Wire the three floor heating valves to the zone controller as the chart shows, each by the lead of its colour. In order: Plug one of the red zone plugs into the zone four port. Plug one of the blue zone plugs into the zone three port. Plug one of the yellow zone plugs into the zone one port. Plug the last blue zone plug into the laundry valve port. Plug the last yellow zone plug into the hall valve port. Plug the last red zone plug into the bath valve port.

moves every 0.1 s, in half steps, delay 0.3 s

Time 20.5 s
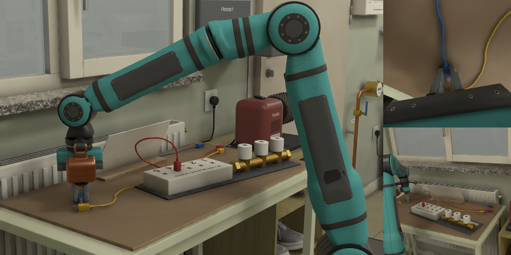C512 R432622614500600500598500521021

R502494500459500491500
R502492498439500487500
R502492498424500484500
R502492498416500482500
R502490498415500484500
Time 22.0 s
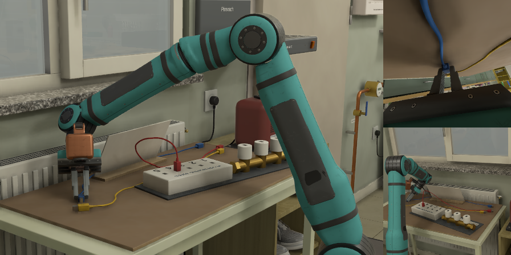C512 R432620614515568428598500520014

R501484504514500503500
R501464513533502507500
R503446527551506511500
R503426546567510512500
R503414566577514513500
R502404586577516512500
R503396604573516510500
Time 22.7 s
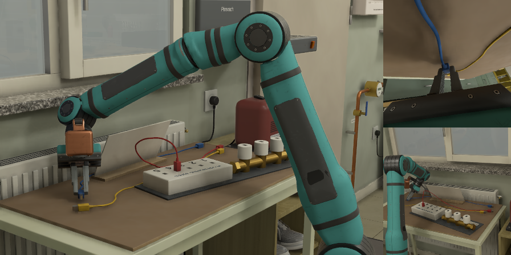C512 R432616616512580441598500519014

R507390620565516509500
R512386630558514507500
R522388641550512505500
R534392649544512502500
R546398657540510501500
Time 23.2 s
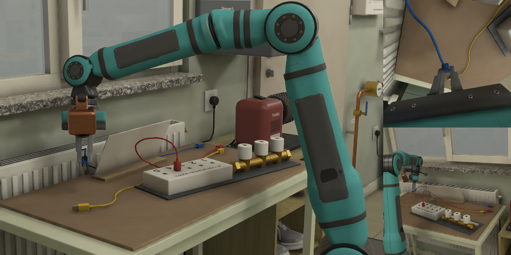C512 R432597634501599484600500509014

R558406663534508500500
R570414667530506501500
R582424668526504501500
R591432668524504500500
R598440667522502498500
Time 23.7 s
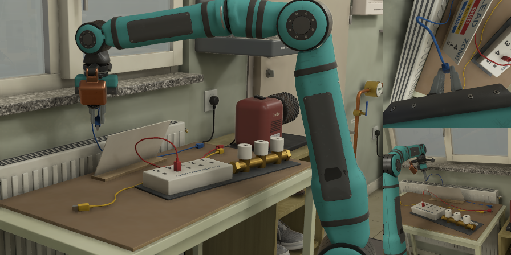C512 R439578662499599511600500502014

R604448667520502498500
R611454667520500498500
R617458665518500498500
R621462661518500500500
R625466657516498500500
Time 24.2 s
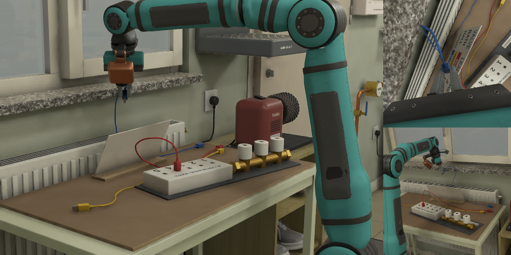C512 R456565695499597525600501500014

R631470653516498500500
R643472641516496498500
R656476622516494498500
R670484581518492498500
R679496531520488501500
